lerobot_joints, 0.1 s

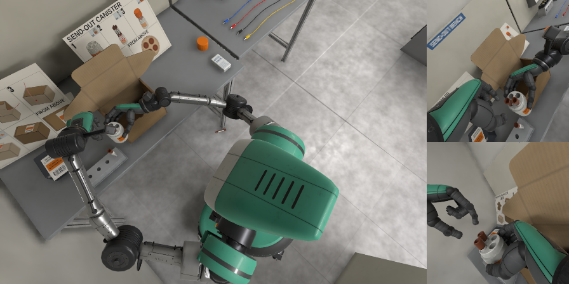R joints 67 29 -40 93 76 -41 55, 635 23 1062, -2 94 -33, 99 6 13, 55, tips 14 7 124, 21 77 125, 4 77 125, -13 74 122, -27 75 109. L joints 109 24 -56 69 80 -86 3, 630 62 1144, 5 -4 -100, -75 66 -7, 18, tips 16 -24 125, 15 -70 125, 6 -44 74, -10 -40 65, -21 -39 60. Torso joints 178. Base. Camera 166 126 1846, 14 -30 -94, -87 -49 2
{"right_j1.pos": 67.0, "right_j2.pos": 29.5, "right_j3.pos": -39.5, "right_j4.pos": 92.9, "right_j5.pos": 76.3, "right_j6.pos": -41.1, "right_j7.pos": 55.2, "right_grip.pos": 58, "right_thumb_x.pos": 14.4, "right_thumb_y.pos": 7.0, "right_thumb_z.pos": 124.1, "right_index_x.pos": 20.6, "right_index_y.pos": 77.3, "right_index_z.pos": 125.4, "right_middle_x.pos": 3.7, "right_middle_y.pos": 77.2, "right_middle_z.pos": 125.0, "right_ring_x.pos": -12.6, "right_ring_y.pos": 73.6, "right_ring_z.pos": 121.7, "right_little_x.pos": -27.4, "right_little_y.pos": 74.6, "right_little_z.pos": 109.4, "left_j1.pos": 109.0, "left_j2.pos": 24.0, "left_j3.pos": -56.1, "left_j4.pos": 69.4, "left_j5.pos": 80.0, "left_j6.pos": -85.8, "left_j7.pos": 3.1, "left_grip.pos": 19, "left_thumb_x.pos": 15.5, "left_thumb_y.pos": -23.7, "left_thumb_z.pos": 124.6, "left_index_x.pos": 15.3, "left_index_y.pos": -70.1, "left_index_z.pos": 124.9, "left_middle_x.pos": 6.2, "left_middle_y.pos": -43.6, "left_middle_z.pos": 74.0, "left_ring_x.pos": -9.9, "left_ring_y.pos": -40.1, "left_ring_z.pos": 65.4, "left_little_x.pos": -21.3, "left_little_y.pos": -39.0, "left_little_z.pos": 59.8, "t1.pos": 178.2, "forward.pos": 0.0, "left.pos": 0.0, "turn_left.pos": 0.0}

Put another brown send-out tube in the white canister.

{"right_j1.pos": 67.1, "right_j2.pos": 29.5, "right_j3.pos": -39.5, "right_j4.pos": 92.9, "right_j5.pos": 76.3, "right_j6.pos": -41.2, "right_j7.pos": 55.3, "right_grip.pos": 42, "right_thumb_x.pos": 16.0, "right_thumb_y.pos": 44.0, "right_thumb_z.pos": 117.2, "right_index_x.pos": 21.2, "right_index_y.pos": 56.6, "right_index_z.pos": 121.5, "right_middle_x.pos": 3.7, "right_middle_y.pos": 69.0, "right_middle_z.pos": 122.9, "right_ring_x.pos": -12.7, "right_ring_y.pos": 68.4, "right_ring_z.pos": 120.8, "right_little_x.pos": -27.3, "right_little_y.pos": 74.5, "right_little_z.pos": 109.4, "left_j1.pos": 105.1, "left_j2.pos": 28.1, "left_j3.pos": -56.2, "left_j4.pos": 69.0, "left_j5.pos": 80.4, "left_j6.pos": -83.4, "left_j7.pos": 0.2, "left_grip.pos": 19, "left_thumb_x.pos": 15.5, "left_thumb_y.pos": -23.7, "left_thumb_z.pos": 124.7, "left_index_x.pos": 15.2, "left_index_y.pos": -69.7, "left_index_z.pos": 124.9, "left_middle_x.pos": 6.0, "left_middle_y.pos": -43.2, "left_middle_z.pos": 74.0, "left_ring_x.pos": -9.9, "left_ring_y.pos": -40.2, "left_ring_z.pos": 65.1, "left_little_x.pos": -20.9, "left_little_y.pos": -38.7, "left_little_z.pos": 59.9, "t1.pos": 177.5, "forward.pos": 0.0, "left.pos": 0.0, "turn_left.pos": 0.0}
